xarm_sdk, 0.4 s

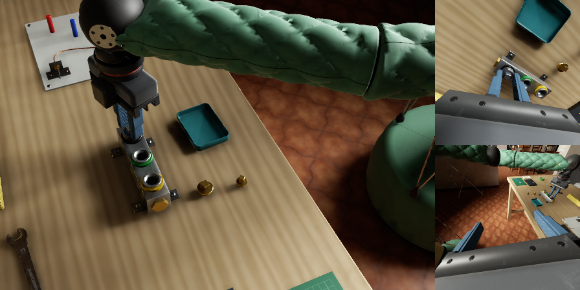R 627 -167 260, 10 92 -38, 97 0 26, 110. L 1048 242 68, 0 0 -100, -49 87 0, 23. Camera 1066 825 693, -18 -62 -76, -97 25 2
right.set_servo_cartesian([627.3, -167.5, 259.7, 145.8, -62.9, 121.0])
right.set_gripper_position(850)
left.set_servo_cartesian([1048.0, 241.6, 67.5, 179.9, 0.2, -151.0])
left.set_gripper_position(176)

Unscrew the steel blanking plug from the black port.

right.set_servo_cartesian([627.5, -167.7, 259.5, 145.7, -62.8, 121.0])
left.set_servo_cartesian([1048.0, 241.7, 67.5, 180.1, 0.2, -155.2])
left.set_gripper_position(0)
